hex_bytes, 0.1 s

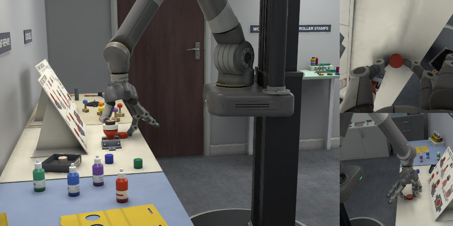R -171 375 1553, 2 100 1, 87 -2 50, 36, tips 0 -31 176, 30 124 158, 0 28 178, -30 122 160. Camera 399, 0 20 98, 100 1 0

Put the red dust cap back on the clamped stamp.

7FE8007B5800800800DDF8008008008007E181F8008008008007D282A
